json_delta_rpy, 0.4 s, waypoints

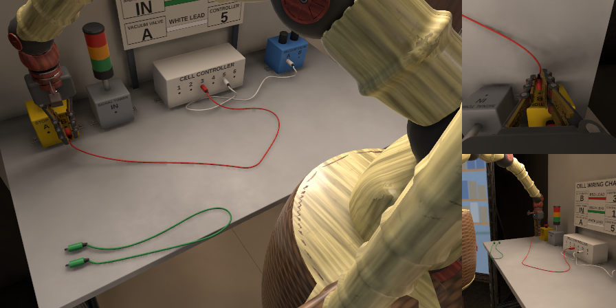R 710 369 65, 0 0 -100, -1 100 0, 13. Base. Camera -58 388 729, 56 -39 -73, -51 -85 7

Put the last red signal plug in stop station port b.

{"arm": {"position": {"x": 12.8, "y": 0.1, "z": 2.0}, "rotation": {"roll": 0.0, "pitch": -0.1, "yaw": 0.0}, "grip": 0.00}}
